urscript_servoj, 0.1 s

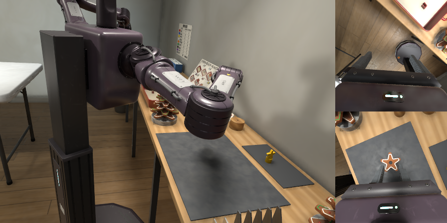R joints 114 108 -113 134 -68 2 -106, 367 -312 137, 34 32 -88, 69 -73 0, 40. L joints -2 129 3 116 -71 34 126, 384 402 255, 0 0 -100, 5 -100 0, 110. Torso joints 764. Base. Camera -368 -758 555, 66 64 -40, 72 -68 10
servoj([1.9893, 1.8785, -1.9783, 2.3460, -1.1809, 0.0372, -1.8449]) # right
rq_move(162) # right
servoj([-0.0307, 2.2486, 0.0460, 2.0279, -1.2358, 0.5981, 2.2053]) # left
rq_move(0) # left
set_torso([0.764])
set_base([0.000, 0.000, 0.0000])

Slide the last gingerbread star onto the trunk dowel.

servoj([2.0296, 1.7226, -1.9179, 2.3711, -1.2030, 0.0724, -1.6498]) # right
rq_move(173) # right
servoj([-0.0286, 2.2477, 0.0446, 2.0287, -1.2364, 0.5980, 2.2049]) # left
set_base([0.000, 0.000, -0.0003])
